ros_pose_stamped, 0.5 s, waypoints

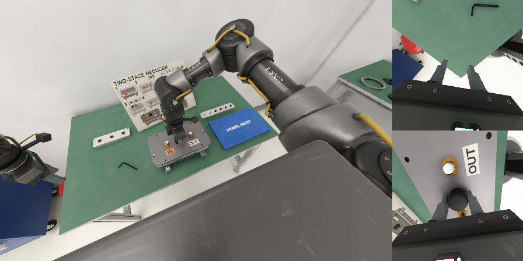R 461 -76 106, 0 0 -100, -100 -3 0, 42. L 430 380 192, 0 -1 -100, -85 -53 0, 48. Base. Camera 117 -27 665, 52 -22 -82, -38 -92 0
right_pose: {position: {x: 0.4608, y: -0.0758, z: 0.1057}, orientation: {x: -0.719, y: 0.695, z: 0.001, w: 0.000}}
right_gripper: {position: 0.0418}
left_pose: {position: {x: 0.4302, y: 0.3799, z: 0.1920}, orientation: {x: 0.874, y: -0.485, z: 0.000, w: 0.003}}
left_gripper: {position: 0.0475}
base: {forward: 0.0000, left: 0.0000, turn_left: 0.000}

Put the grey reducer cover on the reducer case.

right_pose: {position: {x: 0.4609, y: -0.0755, z: 0.1057}, orientation: {x: -0.719, y: 0.695, z: 0.000, w: 0.000}}
right_gripper: {position: 0.0598}
left_pose: {position: {x: 0.4298, y: 0.3799, z: 0.1921}, orientation: {x: 0.874, y: -0.485, z: 0.000, w: 0.002}}
